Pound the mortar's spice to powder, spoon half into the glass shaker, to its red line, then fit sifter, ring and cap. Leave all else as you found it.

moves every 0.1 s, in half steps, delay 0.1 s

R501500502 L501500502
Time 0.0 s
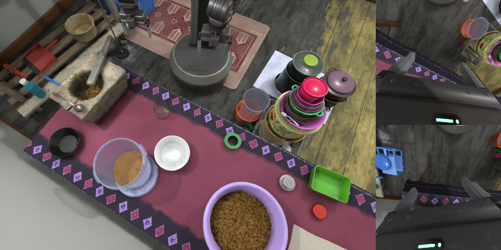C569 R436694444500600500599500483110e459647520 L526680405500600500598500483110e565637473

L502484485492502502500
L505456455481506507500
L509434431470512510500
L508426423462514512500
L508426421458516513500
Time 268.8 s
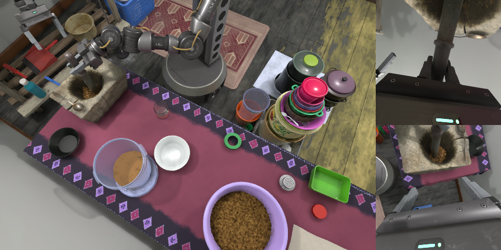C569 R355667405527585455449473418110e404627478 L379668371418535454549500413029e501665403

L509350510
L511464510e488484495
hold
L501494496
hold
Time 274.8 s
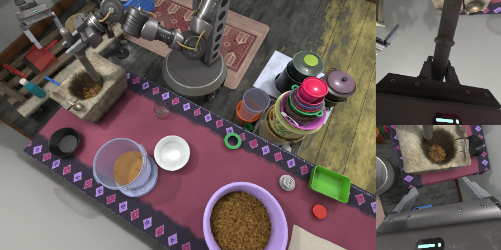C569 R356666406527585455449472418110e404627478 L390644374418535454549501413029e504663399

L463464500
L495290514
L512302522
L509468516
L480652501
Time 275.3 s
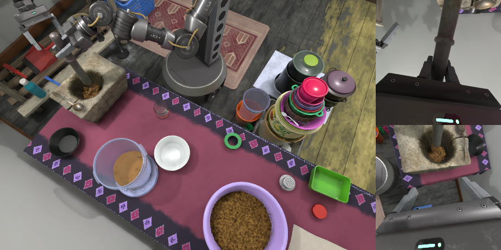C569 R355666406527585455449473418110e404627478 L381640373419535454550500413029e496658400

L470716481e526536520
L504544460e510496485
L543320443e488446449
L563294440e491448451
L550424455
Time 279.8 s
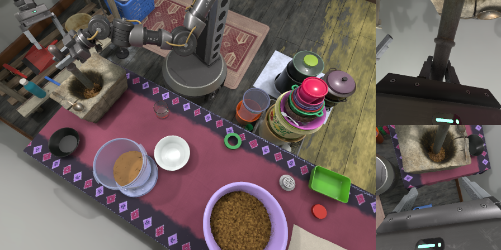C569 R355667406527585455449473418110e404627478 L375663369419535454550501413029e497662403

L460288589e408424498
L467404577
L504610514
L537704446
L543586437e544524486
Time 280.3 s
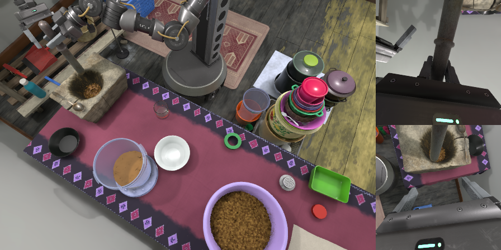C569 R355666407527585454449472419110e404627478 L370646383418533454549501413029e489657405

L513360472e474454472
L490278509
L498400517
L511612495
L527718468
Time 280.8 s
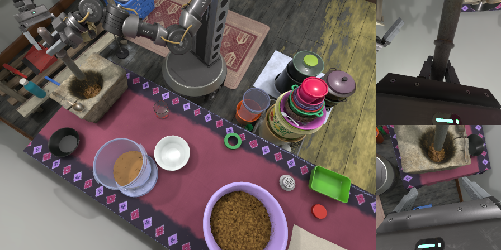C569 R355667406527585455449473418110e404627478 L373641375419536454549500413029e490655401

L543618489e549542505
L543394536e504490482
L541286576e472462479
L543342582
L529490546
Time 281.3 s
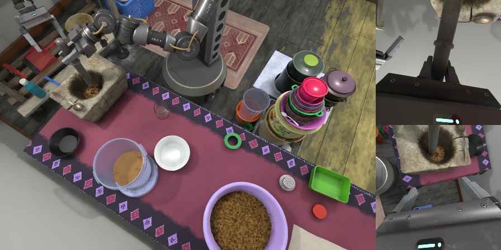C569 R354667405527585455449473418110e404627478 L380648376419536454549500413029e497660401

L494642479
L472696433
L475548453e489492499
L487322491e442440476
L499276519
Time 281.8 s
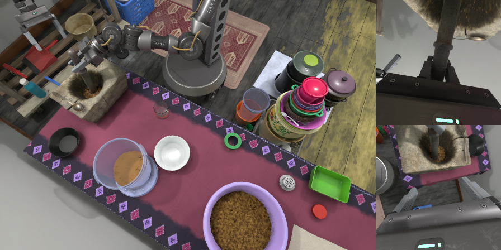C569 R354668404527585455449473418110e404627478 L379667374419536453550499413029e501664402

L507420519
L497620495
L491718465
L519612464e537524498
L554386484e518482466
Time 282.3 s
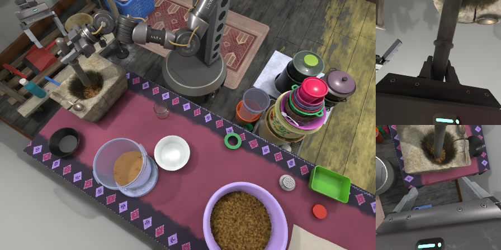C569 R356666406526585455449472418110e404627478 L377663374418535454549501413029e499662402

L578284504e504468462
L586338506
L557482505
L492622500
L436706494
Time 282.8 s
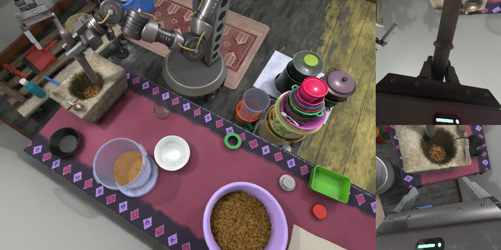C569 R356666406527585455449472418110e404628478 L392642372419535454550500413029e505662397

L441578497
L476352513
L509268518e436436476
L520362521
L500570515
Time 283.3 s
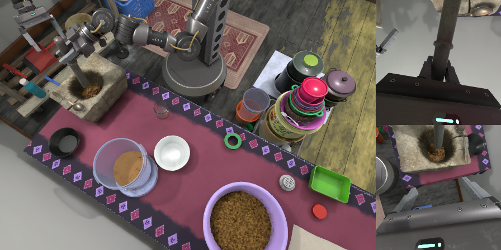C569 R354667405527585455449473418110e404627478 L381643371419535454549500413029e498658398

L468714502
L478644471
L513402439e485460467
L540278425e474430443
L549342437e487452460
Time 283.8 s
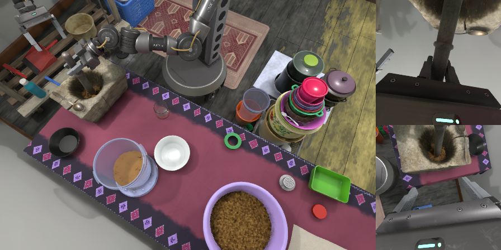C569 R354668405527585455449473418110e404627478 L378660367419536454550500413029e501661398

L524550489
L482698542
L469628562
R495508505 L486402541
L509274510e445436473
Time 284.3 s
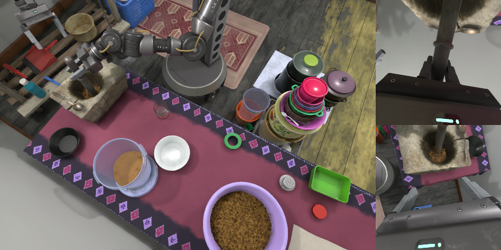C569 R355667405527585455449473418110e404627478 L381668366418535454549501413030e503664400

L524346512
L514556521
R510498506 L491712529
L482640526
L485404514
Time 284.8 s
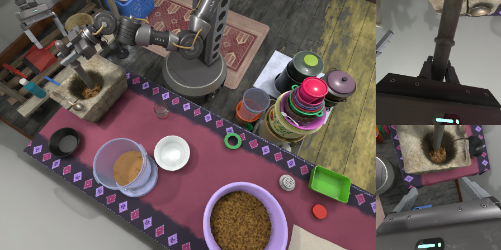C569 R356666406526585455449472418110e404627478 L381657370418534454549501413029e501661399

R503498510 L493278506e433428474
L505336511
R512492513
L504488501
hold
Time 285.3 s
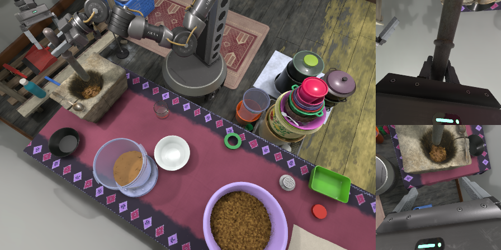C569 R355666406527585455449473418110e404628478 L379640372419535454550500413029e494656398

R502502506 L490494484
L459494447
L445534428
L483652476
L531696537
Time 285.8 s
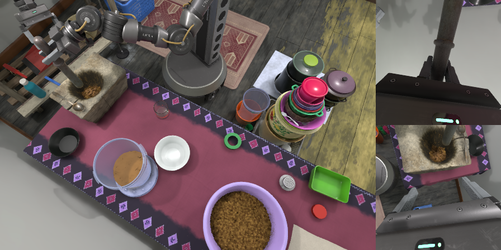C569 R355666406527585455449473418110e404627478 L371642362418534454549500413029e489651397

L544526548
L526312518e474454474
L512300499e458434468
L514458507
L517656518
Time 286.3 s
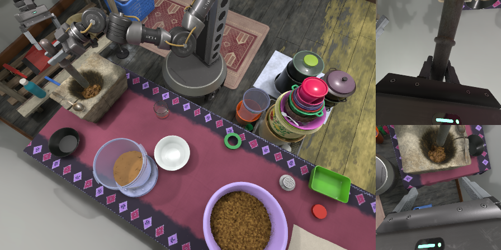C569 R355666406527585455449473418110e404627478 L376640365418535454549500413029e492654398

L512706528
L477536531
L434312526e398410496
R506494513 L420298528
L450448524
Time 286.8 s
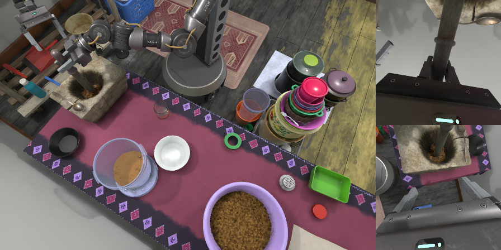C569 R355667405527585455449473418110e404627478 L371651369418534454550500413029e491656402

L516648506
L569698488
L568532484e549532483
L527316493e478448464
L499294504
